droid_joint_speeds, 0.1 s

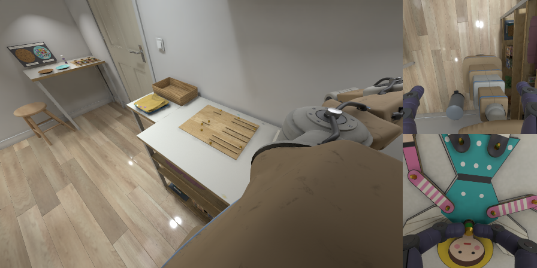R joints 86 119 -122 61 -58 19 30, -60 -734 25, 0 0 -100, 99 13 0, 8, tips 0 -14 129, 0 11 130. L joints 156 0 -137 81 -58 70 -106, 384 142 410, 0 0 -100, 0 -100 0, 126, tips 0 75 146, 0 -74 147. Torso joints 511. Base. Head -50 45. Camera 70 -66 583, 45 -54 -71, -77 -64 0

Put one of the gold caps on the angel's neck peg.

[0.02, 0.02, -0.02, 0.03, 0.02, -0.02, 0.02, 1.00, 0.000, 0.000, 0.000, 0.000, 0.000, 0.000, 0.00, 0.00, 0.00, 0.00, 0.00, 0.00, 0.00, 0.00, 0.000, 0.000, 0.000, 0.000, 0.000, 0.000, 0.000, 0.000, 0.000, 0.00, 0.00, 0.00]
